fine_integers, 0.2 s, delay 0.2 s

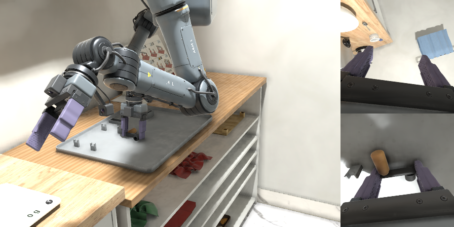R 234 -73 871, 5 16 -99, -95 31 0, 69. L 161 703 1208, 19 82 -54, -77 47 44, 94. Base. Camera -190 1320 1499, 18 -92 -35, -98 -18 -4
23363,-7274,87134,-17591,24282,1555,6870,16120,70252,120807,-9064,21681,10429,9400,0,0,0

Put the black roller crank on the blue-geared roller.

23300,-8482,91329,-17685,24191,1559,5871,16115,70251,120799,-9064,21681,10428,9400,-24,12,1
